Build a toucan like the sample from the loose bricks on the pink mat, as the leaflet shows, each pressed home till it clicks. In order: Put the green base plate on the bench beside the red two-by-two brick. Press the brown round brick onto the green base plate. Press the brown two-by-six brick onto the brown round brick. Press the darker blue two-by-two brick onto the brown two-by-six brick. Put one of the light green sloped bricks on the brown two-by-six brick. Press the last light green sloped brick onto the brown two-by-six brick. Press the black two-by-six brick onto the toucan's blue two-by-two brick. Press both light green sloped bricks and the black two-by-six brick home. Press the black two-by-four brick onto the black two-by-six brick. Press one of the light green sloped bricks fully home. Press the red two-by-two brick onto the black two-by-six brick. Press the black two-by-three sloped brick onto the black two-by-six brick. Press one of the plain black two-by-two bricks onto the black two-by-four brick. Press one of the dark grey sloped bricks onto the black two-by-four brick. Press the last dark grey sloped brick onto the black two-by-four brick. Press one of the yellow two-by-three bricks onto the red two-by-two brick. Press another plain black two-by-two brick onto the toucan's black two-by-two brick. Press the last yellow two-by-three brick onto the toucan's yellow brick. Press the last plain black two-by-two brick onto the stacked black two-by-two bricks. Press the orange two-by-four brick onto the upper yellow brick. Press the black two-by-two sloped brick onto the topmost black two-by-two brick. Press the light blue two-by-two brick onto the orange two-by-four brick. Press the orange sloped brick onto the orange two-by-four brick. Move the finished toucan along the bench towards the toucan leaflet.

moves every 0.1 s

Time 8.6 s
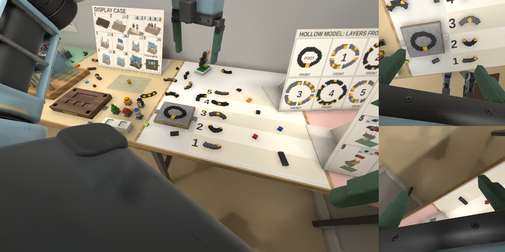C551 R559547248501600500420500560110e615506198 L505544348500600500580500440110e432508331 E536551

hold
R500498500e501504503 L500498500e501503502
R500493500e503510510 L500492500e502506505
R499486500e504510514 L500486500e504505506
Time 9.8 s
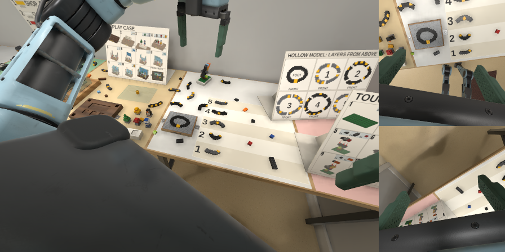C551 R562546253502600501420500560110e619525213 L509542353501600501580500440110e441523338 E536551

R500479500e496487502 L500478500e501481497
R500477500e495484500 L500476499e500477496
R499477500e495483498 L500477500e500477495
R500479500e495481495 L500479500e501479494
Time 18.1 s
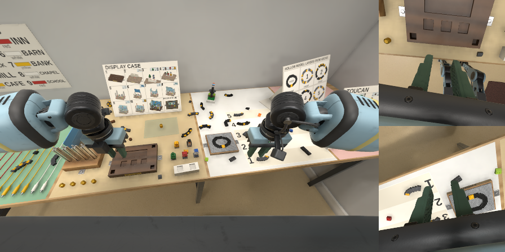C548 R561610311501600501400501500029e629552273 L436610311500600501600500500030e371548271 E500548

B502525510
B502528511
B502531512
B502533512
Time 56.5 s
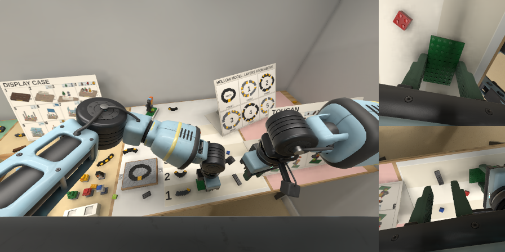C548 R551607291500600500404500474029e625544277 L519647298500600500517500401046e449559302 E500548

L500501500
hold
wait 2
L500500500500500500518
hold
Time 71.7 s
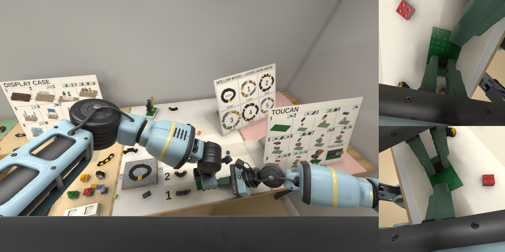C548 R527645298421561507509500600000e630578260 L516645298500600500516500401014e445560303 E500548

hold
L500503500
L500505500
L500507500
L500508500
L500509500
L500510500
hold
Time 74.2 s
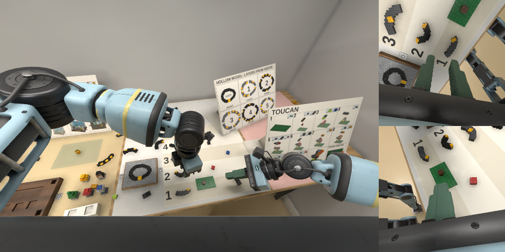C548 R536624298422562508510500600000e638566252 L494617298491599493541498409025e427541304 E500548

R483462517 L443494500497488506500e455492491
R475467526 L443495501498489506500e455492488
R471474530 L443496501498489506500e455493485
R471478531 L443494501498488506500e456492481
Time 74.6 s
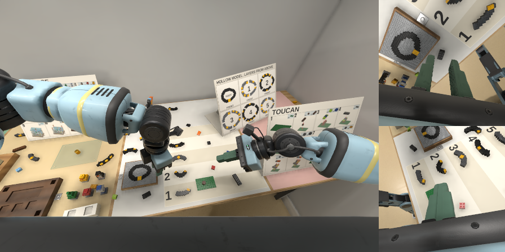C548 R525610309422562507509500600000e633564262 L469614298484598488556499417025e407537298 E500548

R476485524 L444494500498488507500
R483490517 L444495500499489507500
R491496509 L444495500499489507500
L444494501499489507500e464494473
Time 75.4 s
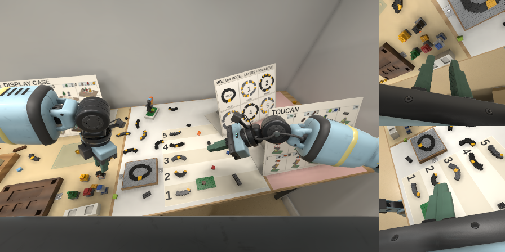C548 R519607315422562508509500600000e627564272 L424610299472594479579510439025e375534276 E500548

L484499501500497503500
hold
hold
hold
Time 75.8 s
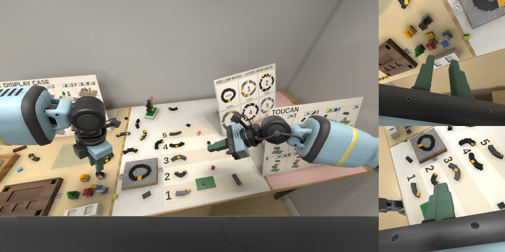C548 R519607315422562508509500600000e627564272 L421609299471593479580511441025e373535274 E500548

L500500500
B500502497
B499507487
B497513473
B496520459
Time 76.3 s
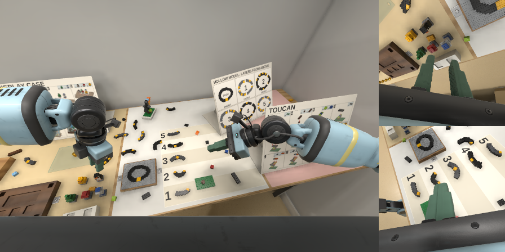C548 R519607315421561507509500600000e626564271 L421609299470593479580512441025e373535274 E500548

B495527448
B495531439
B495533434
B495534434
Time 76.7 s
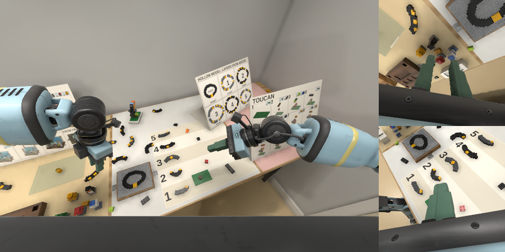C548 R519607315422562508510500600000e627564272 L421609299471593479580512441025e374535274 E500548

B495533436
B495530441
B496525449
B497520460
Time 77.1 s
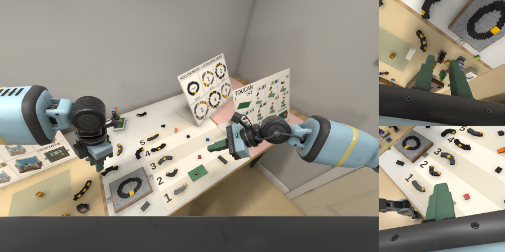C548 R519607315422562508510500600000e627564272 L421610299471593479580511441025e374535274 E500548

B498513473
B499506487
hold
hold
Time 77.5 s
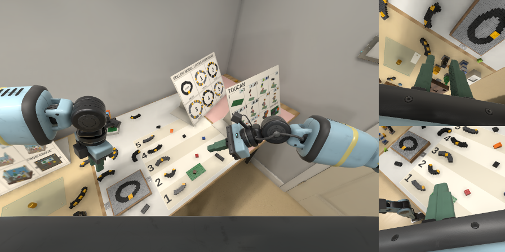C548 R519607315422562508510500600000e627564272 L421610299471593479580511441025e374535274 E500548

hold
hold
hold
L486501495
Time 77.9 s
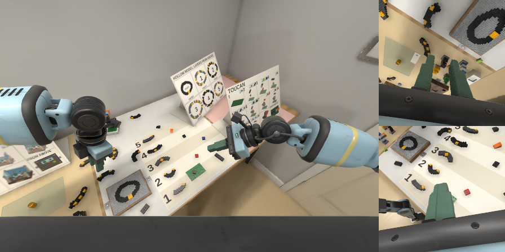C548 R519607315422562508509500600000e627564272 L421610299471593479580511441025e374535274 E500548

L471502490
L458503485
L452504483
L450504482
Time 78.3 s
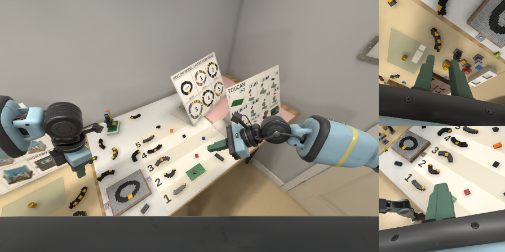C548 R519607315422561508509500600000e627564272 L405611294471593479580511441025e363538259 E500548

L450503482
L449503482
L449504483
L450504483
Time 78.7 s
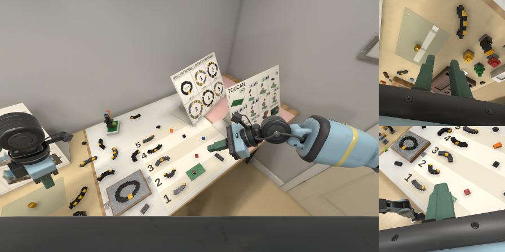C548 R519607315421561508509500600000e627564272 L385612287471593479580511441025e355544236 E500548

L450504482
L450504482500500500500
L450504483
L450504483
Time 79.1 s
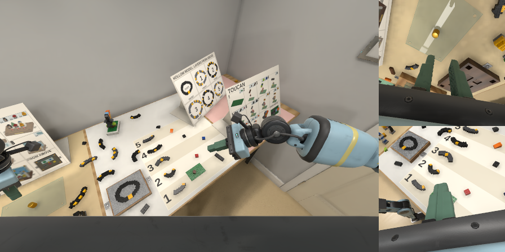C548 R519607315421561508509500600000e627564272 L361614279471593479580511441025e354549217 E500548

L450504483e504509471
L450503483e504510475
L450503483e504507479
L449503483e503504484
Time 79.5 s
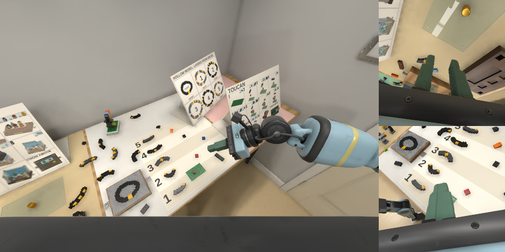C548 R519607315422562508509500600000e627564271 L339615271471593479580511441025e355553206 E500548

L450504483e503502488
L450504483e501502491
L450503483e501501496
L450504483e499499501
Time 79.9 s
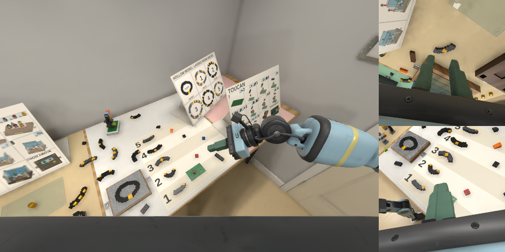C548 R519607315422561508509500600000e627564271 L317617263471593479580511441025e356554202 E500548

L450505483e498498505
L450506484e497498510
L452509485500500500500e498499516
L460519487
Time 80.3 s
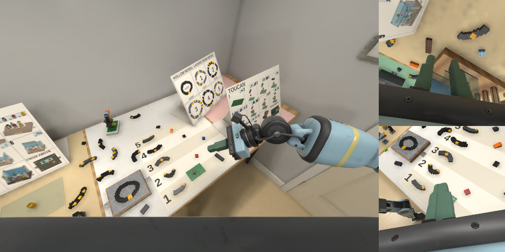C548 R519607315422562507510500600000e627564271 L295619255472593478580510441025e355552206 E500548

L469528491
L480529494
L490524497e499494517
L497514499
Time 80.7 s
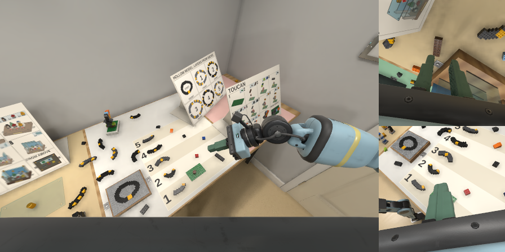C548 R519607315422562508510500600000e627564271 L286631252472593478580511441025e354551215 E500548

hold
hold
hold
L500500501
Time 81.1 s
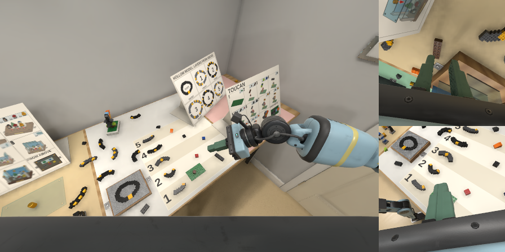C548 R519607315422562507509500600000e627564272 L285633252471593479580511441025e354551216 E500548

hold
L499501500500500500503
L498503499
L497505499
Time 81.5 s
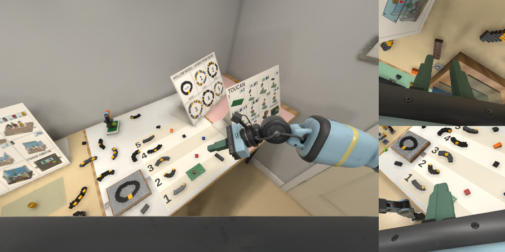C548 R519607315422562508509500600000e627564271 L285634252471593479580511441028e354551217 E500548

L497505499500499500500
L497504499
L497504499
L497504499
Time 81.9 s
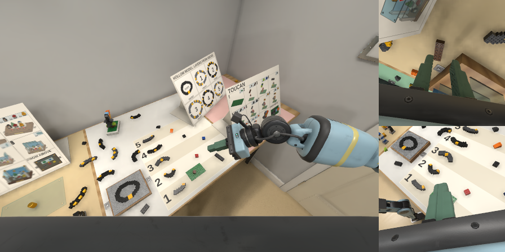C548 R519607315422562508509500600000e627564271 L284635252472593479580511441028e354551220 E500548

L497504499500499500500
L496504498
L496504499
L496504499500499501500
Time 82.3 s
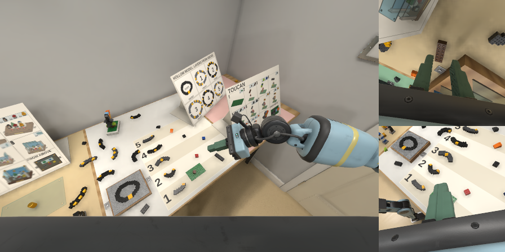C548 R519607315422562508509500600000e627564271 L282637251472593478581511442028e354550223 E500548

L497505499
L497505499
L497504499
L497504499
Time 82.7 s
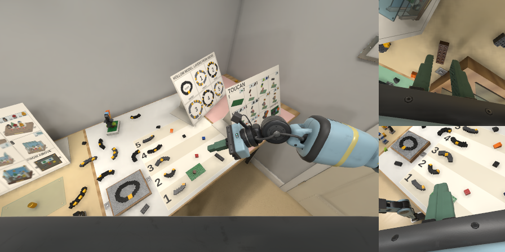C548 R519607315422562508509500600000e627564271 L281639251471593478581512443028e354550227 E500548

L498505499
L498505498
L498505498
L497505499
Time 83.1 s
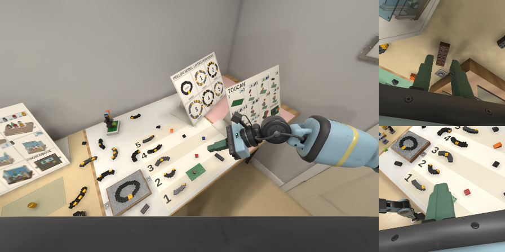C548 R519607315422562508509500600000e627564271 L280642250471593478581512443028e354551230 E500548

L498505499
L498505499e501506504
L498505499e501507503
L498505498
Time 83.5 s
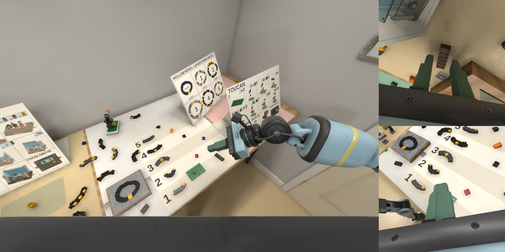C548 R519607315422562507509500600000e627564271 L279644249471593478581511443028e355553233 E500548

L499505500
L498505499
L498505499
hold
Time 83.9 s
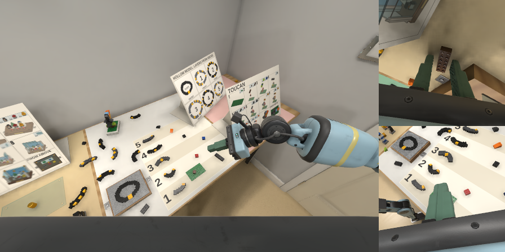C548 R519607315422562508509500600000e627564271 L278646249471593478581511443028e356556235 E500548

L500501500
hold
hold
L500502500
L500503500
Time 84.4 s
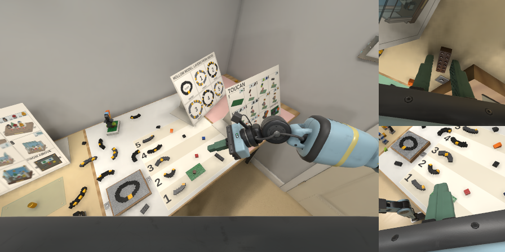C548 R519607315422561508509500600000e627564271 L278646249471593478581511443028e356556236 E500548

L500504500
hold
hold
L500502500
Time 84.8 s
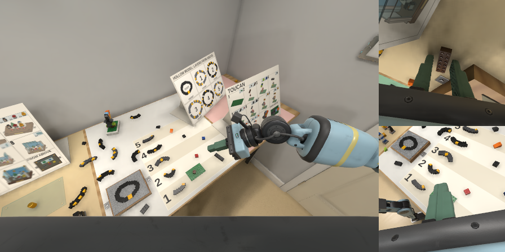C548 R519607315421561507509500600000e627564271 L278646249471593478581511443027e356557236 E500548

L500500500500500500472
hold
hold
hold
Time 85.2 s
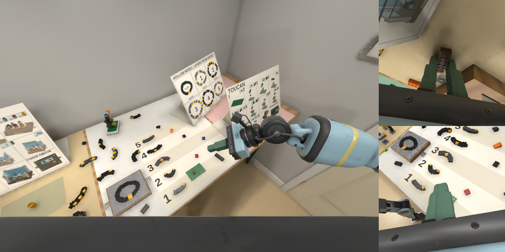C548 R519607315422562507509500600000e627564271 L278646249472593478581511443015e356556235 E500548

L500498500
L504487502
L508475505
L510463507501502499500
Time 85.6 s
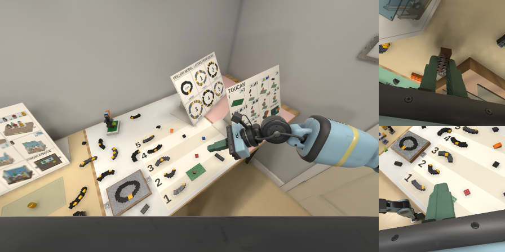C548 R519607315422561508509500600000e627564271 L281639251471593478581511443015e354551229 E500548

Re500499500 L509453507501504499500e498486459
L516455512500506499500
L527460522499508499500
L537473529500508499500
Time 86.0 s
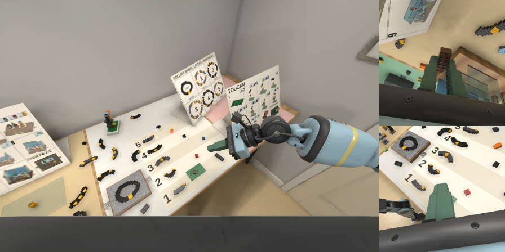C548 R519607315421561507509500600000e627564272 L289621258471594482575511435015e354546213 E500548

L543488533500508499500
L545496535500509498500
L546500535500509498500
L546500534500508498500
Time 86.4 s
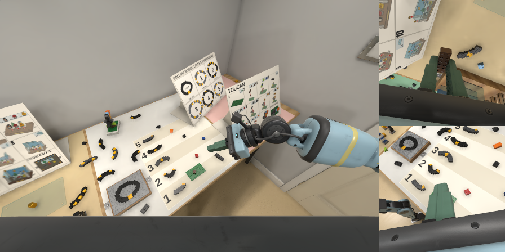C548 R519607315422562507509500600000e627564272 L309619272470594486567510426015e354545211 E500548

L546501534500508499500
L545501535501509499500
L545501535500509499500
L545500535500508499500
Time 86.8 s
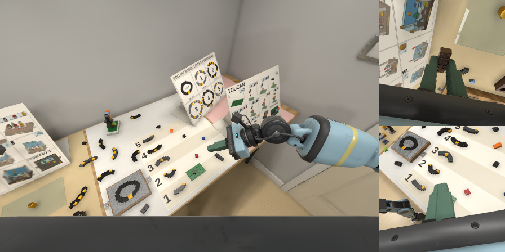C548 R519607315422562508509500600000e627564272 L329619288469595490556510418015e354546218 E500548

L545500534500508499500
L544500534500509499500
L544500535500509499500
L545501535501508499500
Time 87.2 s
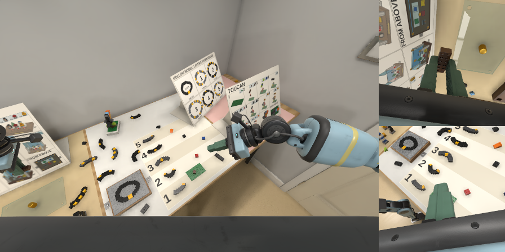C548 R519607315422562508509500600000e627564272 L348619303469595494546510412015e354547230 E500548

L545501534501508500500e505500535
L545500534500508500500e508500538
L544498536501509500500e510501538
L545501534500509500500
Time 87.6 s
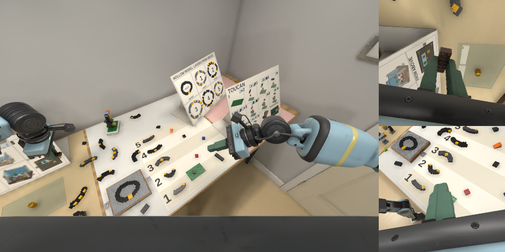C548 R519607315422562508509500600000e627564272 L368619317468595499534510407015e357548246 E500548

L544500535500508500500
L544500534500508500500
L545500534501509500500
L545500535501509501500e524501540
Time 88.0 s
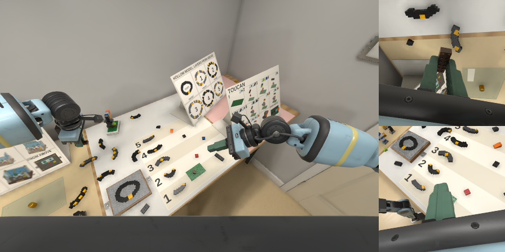C548 R519607315422562508509500600000e627564272 L387619332468595503522511403015e365550263 E500548

L545500535500508501500e528500541
L545499535500508501500e531501539
L545500534501508501500e533502536
L544502534501509501500
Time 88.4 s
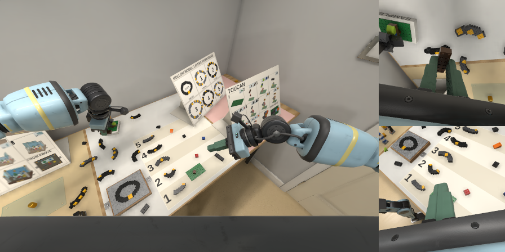C548 R519607315422562508509500600000e627564272 L407619347467594507510511401015e379550280 E500548

L544504534500509501500
L543509533500508501500
L542517532501508501500
L529532523501508501500
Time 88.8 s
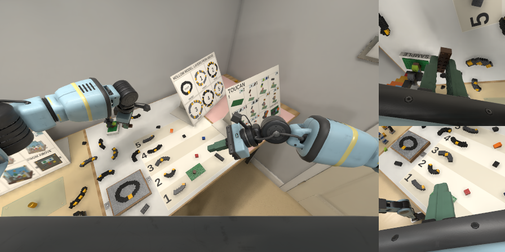C548 R519607315422562508510500600000e627564272 L425625361467594511497511401015e396554293 E500548

L513545512501508501500
L500546504e512521502
L495537503501502500500e509516501
L495525502
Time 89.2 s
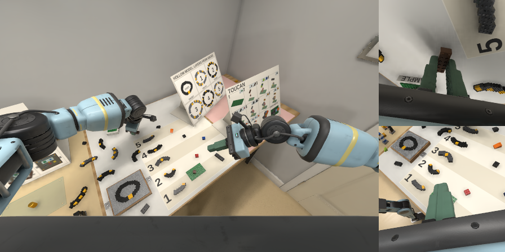C548 R519607316422562508509500600000e627564272 L426642364467593514491511401015e404563296 E500548

L498517500
L499508500
hold
hold
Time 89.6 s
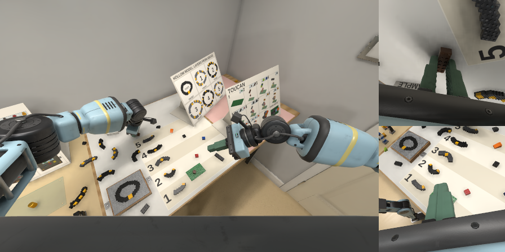C548 R519607315422562508509500600000e627564272 L425646364467593514491512401015e405565295 E500548

L500500499500500500513
hold
L499500500
hold
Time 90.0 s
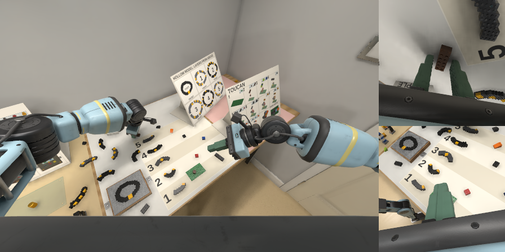C548 R519607315422562507509500600000e627564272 L425646364467593514491512401028e405565295 E500548

hold
L502493499
L505483498
L504478499497500493503
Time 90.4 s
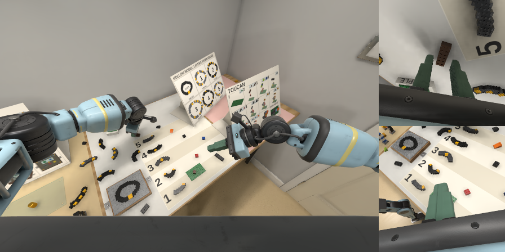C548 R519607315422561508509500600000e627564272 L427641363468594514491511401028e404563295 E500548

L502479500492500483500
L499481501490500478500
L498484501491500478500
L499490501494500485500
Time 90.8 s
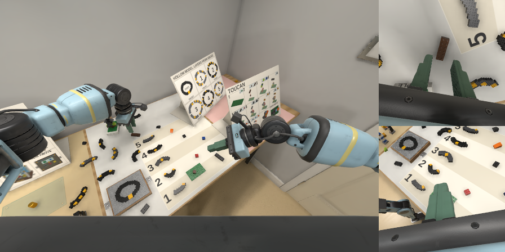C548 R519607315422562508509500600000e627564272 L426634363494600502493502400031e399561293 E500548

hold
L501499500500500499500
hold
hold
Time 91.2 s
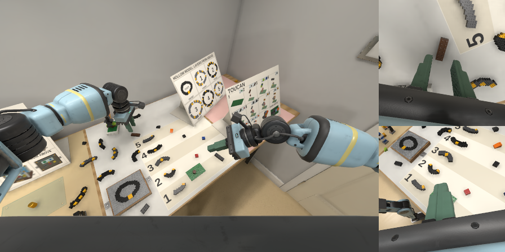C548 R519607315422562507509500600000e627564272 L426633363500600500493500400031e398561293 E500548

hold
L500509500
L500518500499501500500
L500524500499502500500
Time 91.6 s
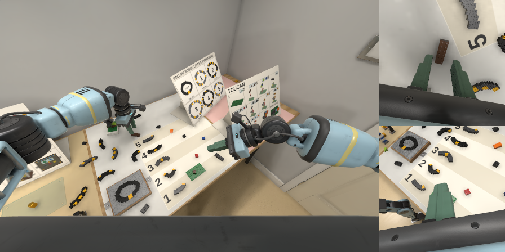C548 R519607315422562508510500600000e627564272 L426638364500600499492499400031e400563293 E500548

L500524500
L499522500501501500500e506508501
L500518500e505506501
L500510500500501500500e503504501
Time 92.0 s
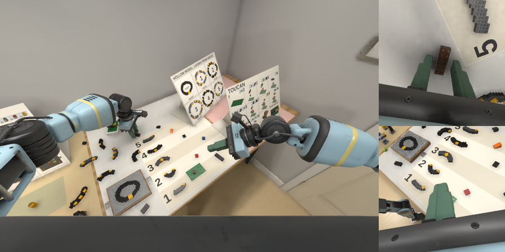C548 R519607316422562508509500600000e627564272 L426646364500600500491500400031e403567294 E500548

hold
hold
hold
L500500500500500500469
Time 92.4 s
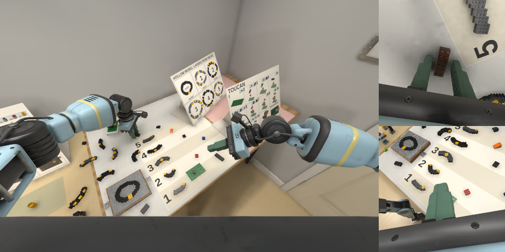C548 R519607315422562508509500600000e627564272 L426646363500600500490500400030e403567294 E500548

hold
hold
hold
R501502500500499500500 L500498500
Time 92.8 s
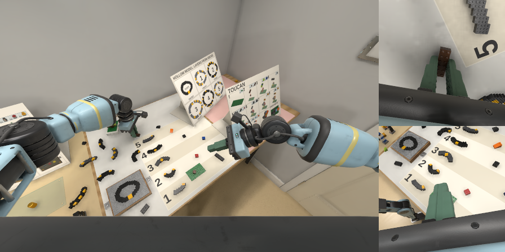C548 R519607315422562507509500600000e627564272 L426646363500600500490500400014e403568294 E500548

R506512501500494499500 L500486500
R510525502500488499500 L500471500
R511537501500483499500 L501458500500504500500
R510545500500481500500 L504453497500508500500
